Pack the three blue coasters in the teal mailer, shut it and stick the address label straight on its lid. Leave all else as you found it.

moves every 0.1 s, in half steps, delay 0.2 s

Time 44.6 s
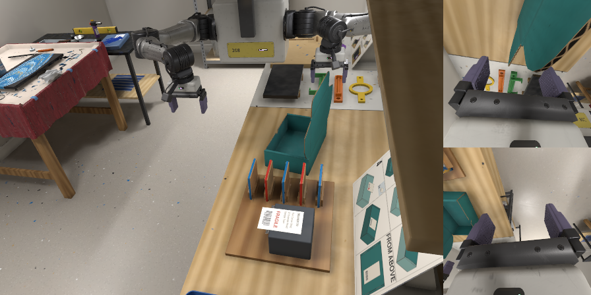C537 R450652499500600500403500525094e411617569 L572657532500600500403500525094e645623567

hold
L478492507500518500500
L444480518500546500500
L423472525500566500500
L416470527500570500500
L418470529500570500500
L418470529500570500500e436460449
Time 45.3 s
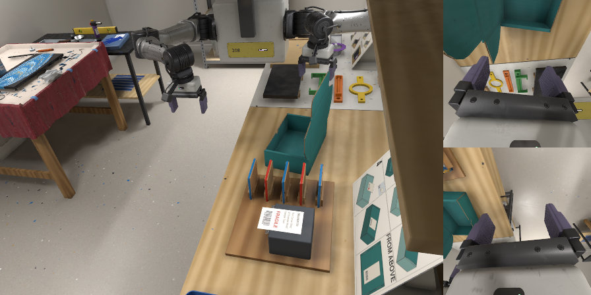C537 R450652499500600500403500525094e411617569 L562653536500600500415500552094e639620561

L417470526502570501500
L417468526502570501500
L418468529500570500500
L418470529500570500500
L419470527500568500500
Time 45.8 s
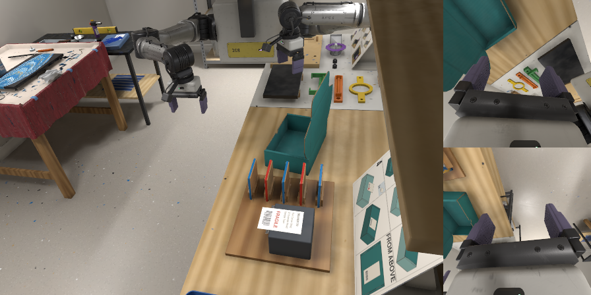C537 R450652499500600500403500525094e411617569 L538644544500600500471500596094e620611547

L419470527502568501500e415474469
L419470527501570503500e413474475
L417470526499570502500
L438478520500552500500
L472490510
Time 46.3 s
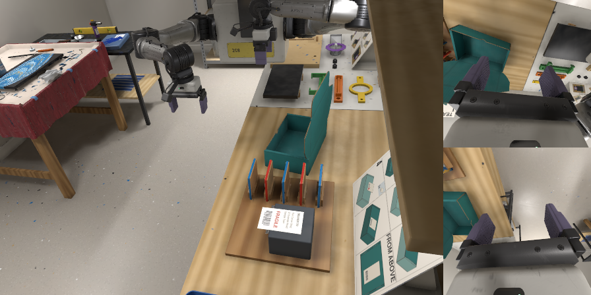C537 R450652499500600500403500525094e411617569 L516636552500600500535500594094e597604537

L496498502500504500500
L503500499
hold
B501500503
B505500511
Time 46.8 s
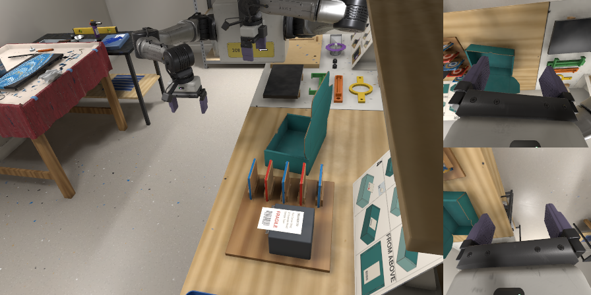C537 R450652499500600500403500525094e411617569 L510634554500600500550500586094e588602535

B511500522
B517500534
B522499545
L501500498 B527498554
B531497562
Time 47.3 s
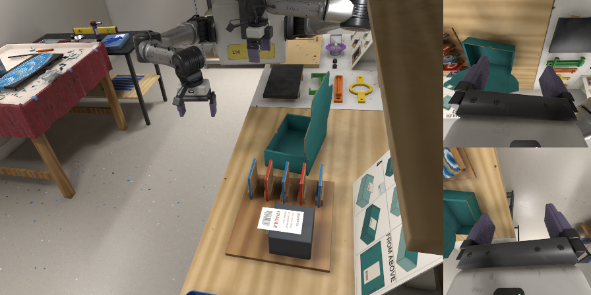C537 R460652489500600500402500518094e414617559 L515634549500600500543500590094e593602536

B534495568
B537493573
B539490577
B539488580
B538486580
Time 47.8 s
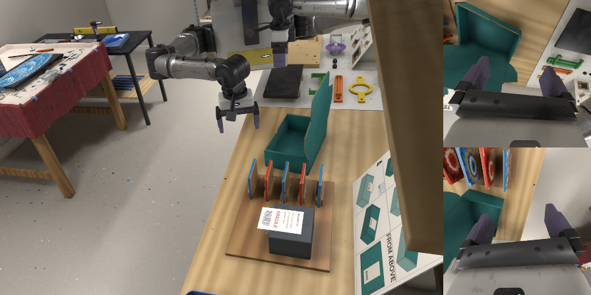C537 R494652464500600500400500493094e432617522 L533634535500600500520500598094e611602541

B536483578
B534482575
B531482571
B527482564
B523483557
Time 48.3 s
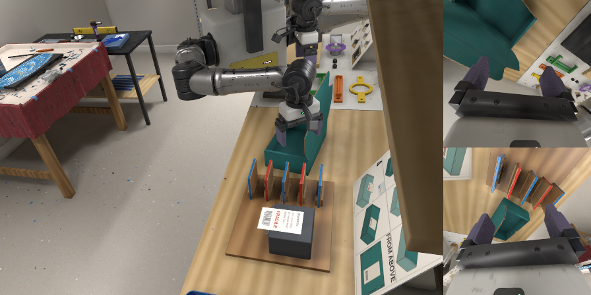C537 R535652445500600500406500465094e459617483 L552634525500600500491500600094e626602553

B518485548
B513487539
B509491528
B506495516
hold
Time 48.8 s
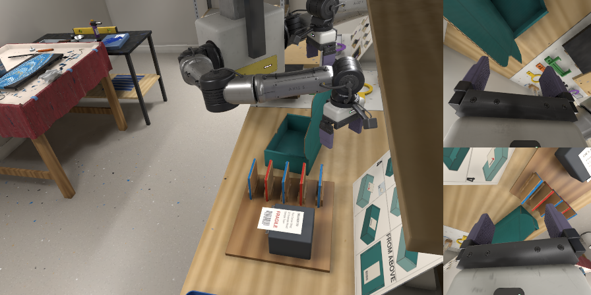C537 R560651442500600500415500448094e480617463 L562634522500600500472500596094e629602565

hold
hold
hold
hold
hold
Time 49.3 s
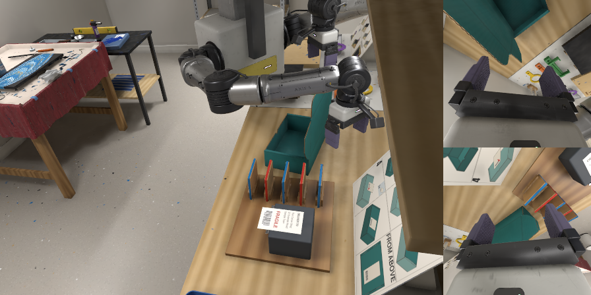C537 R562652442500600500416500446094e484617461 L562634523500600500471500596094e630602567

hold
R479482505500472500460
R458466508500442500460
R443466509500430500460
R438476513500430500460
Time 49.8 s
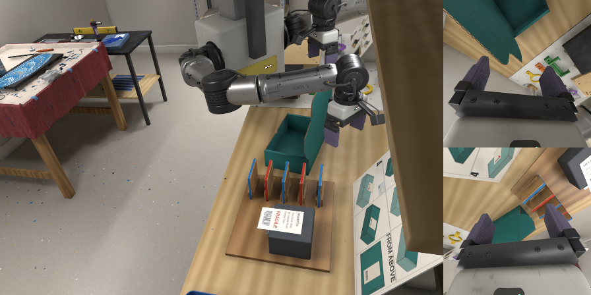C537 R561650442500600500420500440094e482617460 L563634523500600500471500596094e630602567

R432486514500430500460e431494487
R427496515502432501460
R422508515502432501466
R418516517502430501500
R418524517500430500500
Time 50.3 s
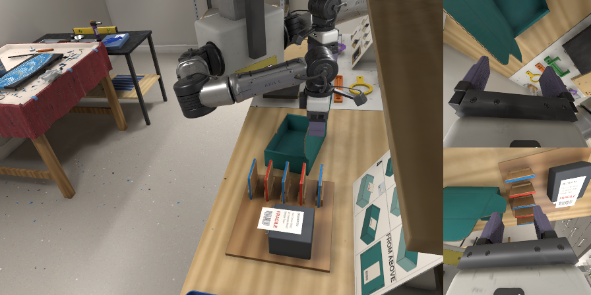C537 R542645446500600500479500402052e464615457 L563634522500600500471500596094e630602567

R417532516500430500500
R417540516502430501500e416526503
R418548517502432501500
R423554518500432500500
R427562515500430500500
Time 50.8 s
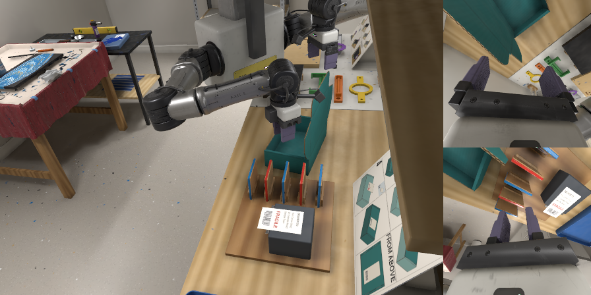C537 R519653451500600500543500410032e442622456 L563634522500600500471500596094e630602567

R432566514500430500500
R439570512501432503500
R449568511499438502500
R461560507500446500500e457522517
R478538504500466500500e473508511
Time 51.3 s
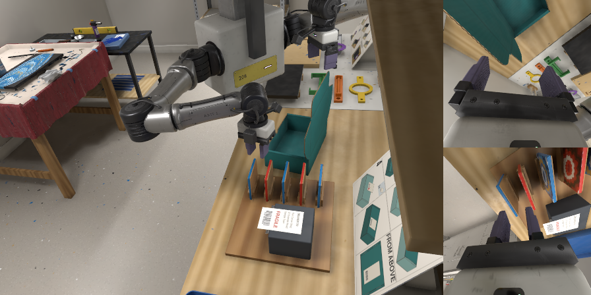C537 R501670455500600500588500453032e422632460 L563634522500600500471500596094e630602567

R490516500500486500500
hold
hold
hold
R499526502
R501554503500498500500
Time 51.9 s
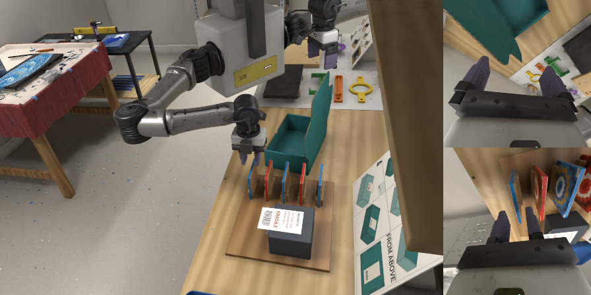C537 R497677455500600500596500472032e415635463 L563634522500600500471500596094e630602567

R501564503
R500554500
R500532500
hold
R500500500
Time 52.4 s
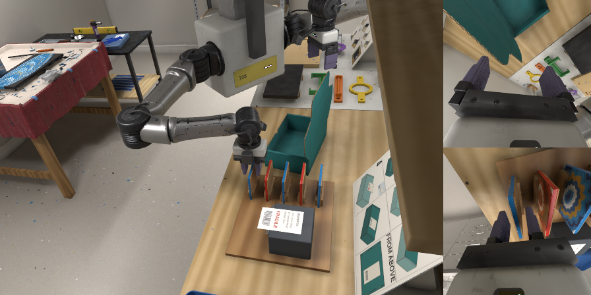C537 R497689456500600500596500473032e415640463 L563634523500600500471500596094e630602567

R500500500500500500468
hold
hold
hold
hold
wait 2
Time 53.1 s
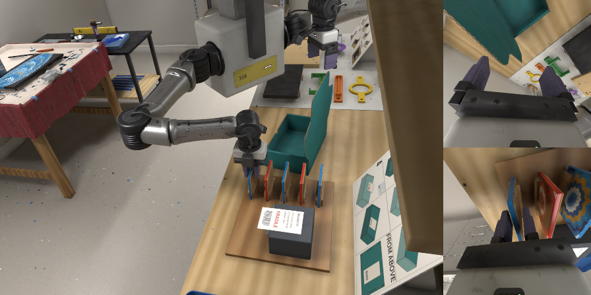C537 R497690456500600500596500473018e415641463 L563634522500600500471500596094e630602567

hold
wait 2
R498464499
R498428499
R499404497
R502402501502502501500e504460498
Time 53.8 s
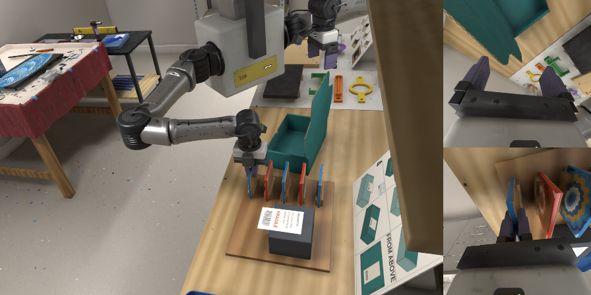C537 R497690456500600500596500473009e415640463 L563634522500600500471500596094e630602567

R509408511506512499500e512458496
R520424523509524497500
R534452542518542495500
R546474560526556494500
R554490570529562496500
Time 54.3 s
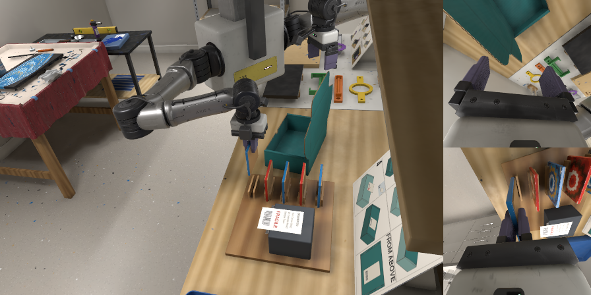C537 R499664458502600503593500465009e417630462 L563634522500600500471500596094e629603567

R558496575533564498500
R561500578533564501500
R562506579535564505500e541502487
R562512579536562508500e545504487
R562516579538560509500e548508489
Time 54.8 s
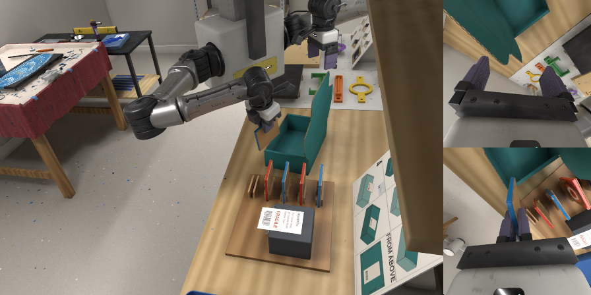C537 R513660476512596526560513421009e427630458 L563634522500600500471500596094e629603567

R561522580540558513500
R560526579540556515500
R558530575542556516500
R555536572543554519500
R549536563541548521500e546528497
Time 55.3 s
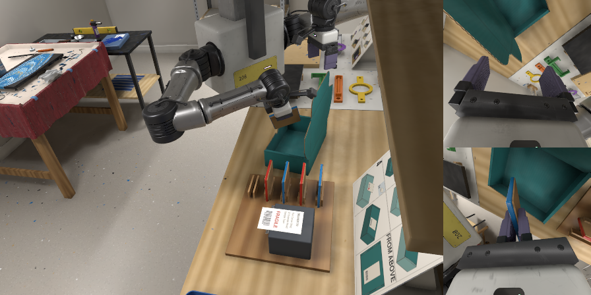C537 R528664495522586546514543411009e440633455 L563634523500600500471500596094e629602567

R542532553537540520500
R525522531524524511500
R509510511509510504500
hold
hold
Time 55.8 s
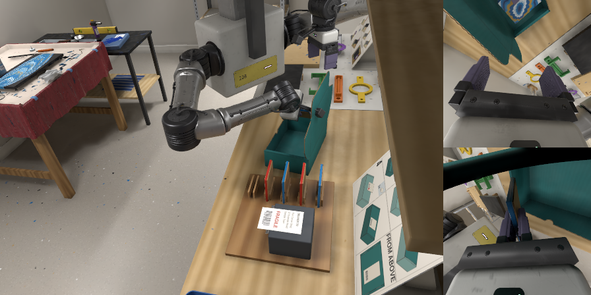C537 R541673512531571563469570436009e450640454 L563634522500600500471500596094e630602567

hold
R500502500
hold
R500500500
R503520499
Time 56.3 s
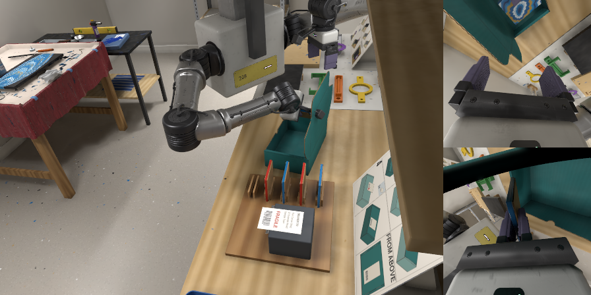C537 R542673512532571563468571437009e450640454 L563634522500600500471500596094e630602567

R507556497
R508582496
R508586496e507542505
R508574496500502500500
R505556496
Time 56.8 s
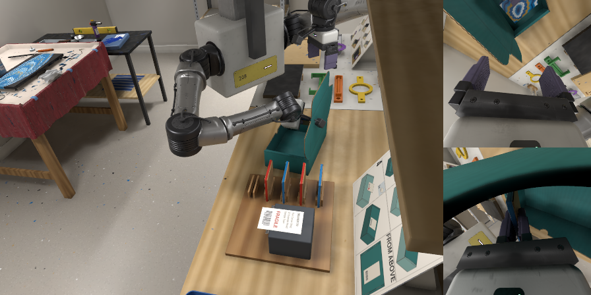C537 R542681512532571563468571437009e451646455 L563634522500600500471500596094e630602567

R501536498500500500540
R500514500500500500540
R500502500500500500540
R500498500500500500540
R500500500500500500540
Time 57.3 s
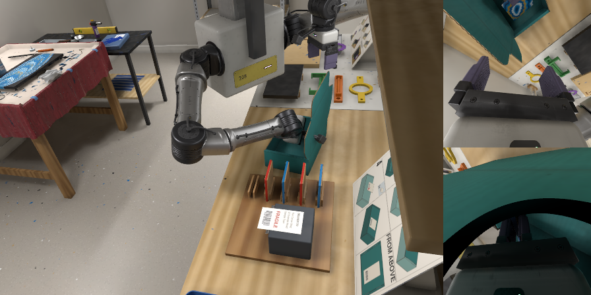C537 R544697511532571563468571437013e452653456 L563634523500600500471500596094e630602567

R500500500500500500540
R500500500500500500540
R500500500500500500540
R500500500500500500536
hold
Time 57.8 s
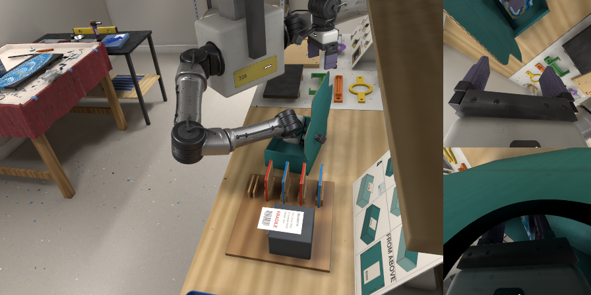C537 R544697511532571563468571437058e452653456 L563634522500600500471500596094e630602567

hold
hold
hold
hold
hold
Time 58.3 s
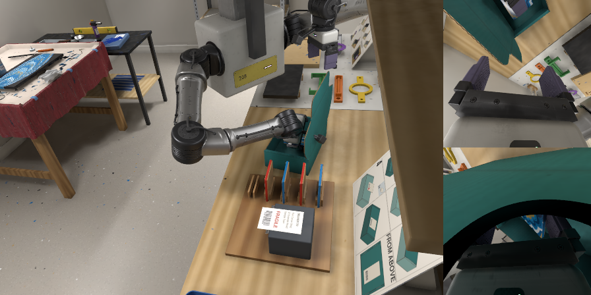C537 R544697511532571563468571437094e452653456 L563634522500600500471500596094e630602567

hold
R494494491
R491488482
R489474478
R491460482
R493438488
R493420495e493456495
R487408494495496497500e486446495
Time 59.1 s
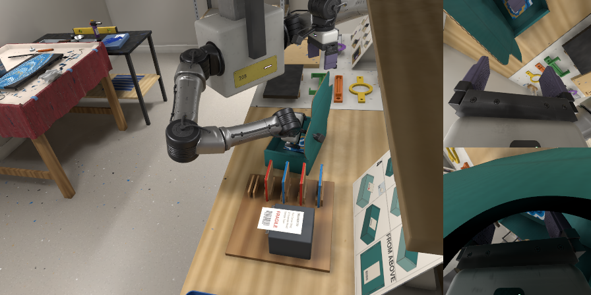C537 R542691507532571563468571437094e449650455 L563634522500600500471500596094e630602567

R476402489490488493460e478440497
R462402477479476488460
R454404464470466484460
R455412445465458481500
R462422428464454482460
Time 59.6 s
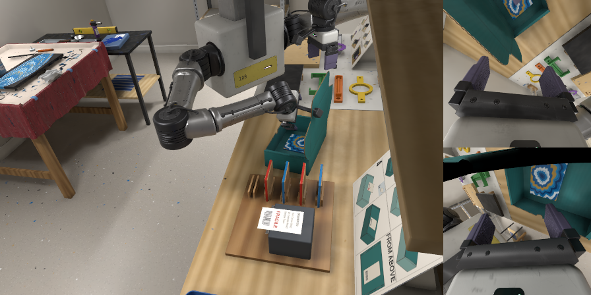C537 R536667504531574559477566429094e443636455 L563634522500600500471500596094e630603567

R473436409461448483460
R483452397461444483462e501470503
R496474388461442486500
R508494382462442489500
R519516383464440492500
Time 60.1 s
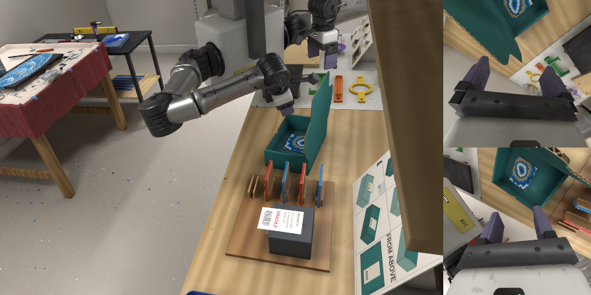C537 R527648484522588543523538410052e438626456 L563634522500600500471500596094e630602567

R529534387465440495500e548506494
R540554399465440498500e557508495
R547570413468440500500
R552584434472442503500
R555592451473444504500
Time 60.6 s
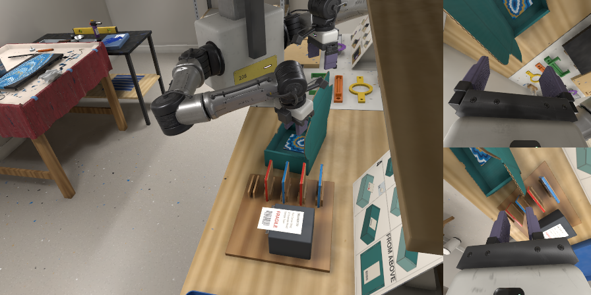C537 R532652454510597521570508429032e448626455 L563634522500600500471500596094e630602567

R551592467477452506500
R545582480481462506500
R528554490488476504500
R512526496494488501500
R504510498e502494501
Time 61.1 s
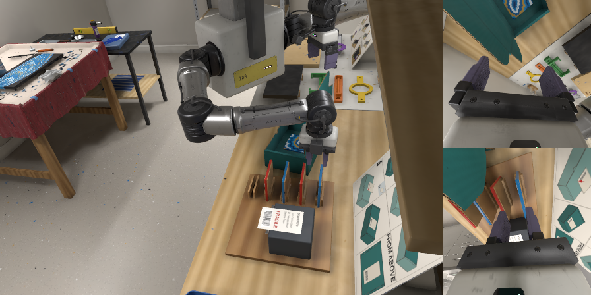C537 R545674442501600503595500468032e465634455 L563634522500600500471500596094e629602567

Re500496500
hold
hold
hold
hold
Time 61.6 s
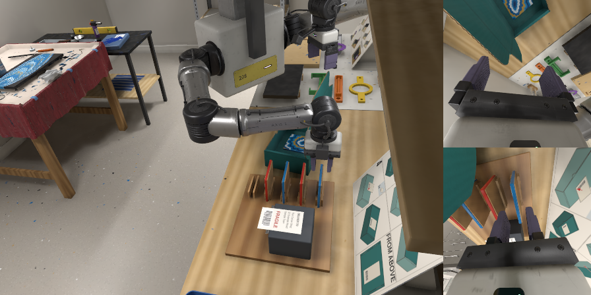C537 R547677442500600501596500473032e466635455 L563634522500600500471500596094e630602567

R500528500
R500556500
R499566502
R501554503
R500532500498500499500
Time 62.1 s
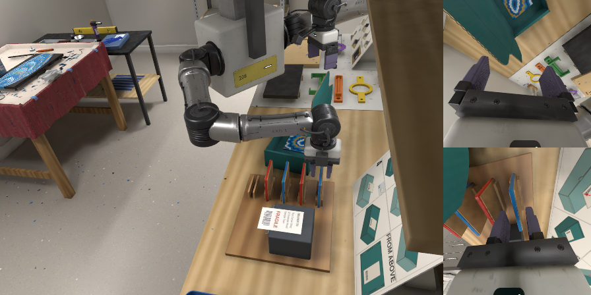C537 R547685442500600501596500473032e466638455 L563634522500600500471500596094e630602567

hold
hold
R500500500500500500468
hold
hold
hold
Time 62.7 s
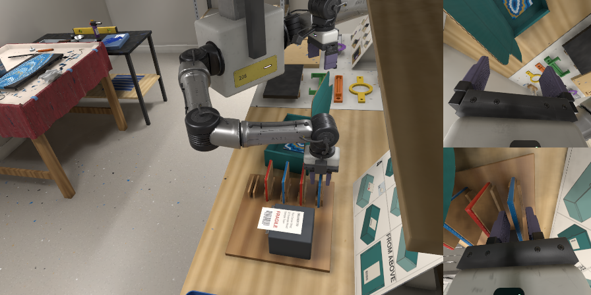C537 R547690442500600500596500473032e466642455 L563634522500600500471500596094e630602567

hold
hold
hold
R500500500
hold
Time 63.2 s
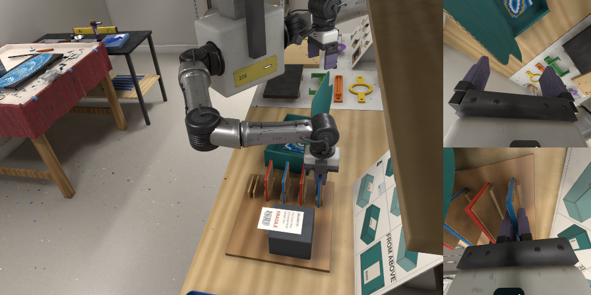C537 R547690442500600500596500473009e466642455 L563634522500600500471500596094e630602567

hold
R500464500
R500426500e501458498 Le500502500
R498402499e498444499
R494398498500502500500
R477406499503506499500
R450424500506512499500
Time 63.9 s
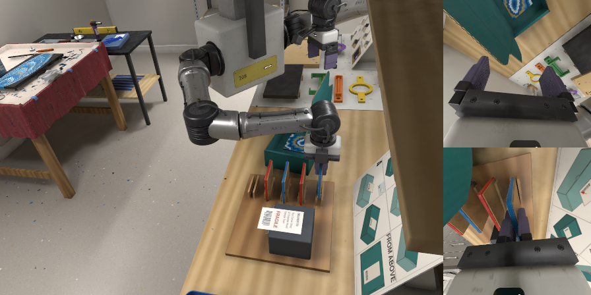C537 R547678442500600500596500473009e466635455 L563634522500600500471500596094e630602567

R419444498509520497500
R396458500512526496500
R385468506514530497500e385494506
R384472513516534498500e383492515
R385474523518538498500
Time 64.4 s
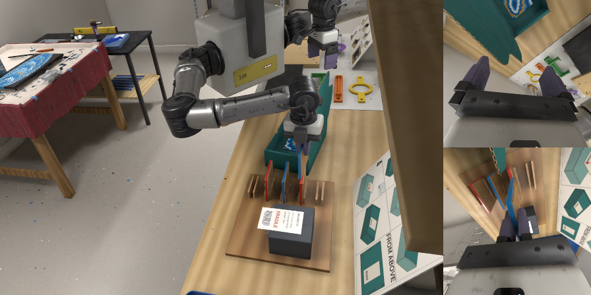C537 R531659442503600506591500459009e450628454 L563634522500600500471500596094e630602567

R384476535519540496500
R390480551523544499500
R400488565525548502500
R420496586528552505500e404502546
R440504602533554505500
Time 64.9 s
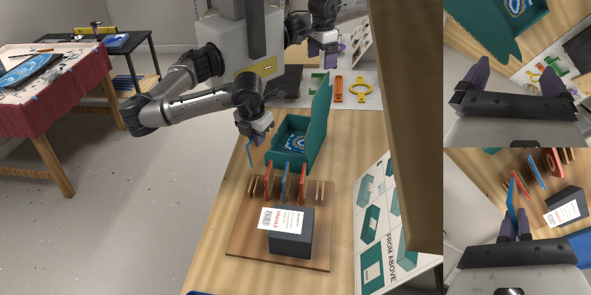C537 R500652450510598519572506431009e419628461 L563634522500600500471500596094e629603567

R471514613536556508500
R501524616537554510500
R534528610535550512500
R558534603535546512500
R577536589533542513500e551506467
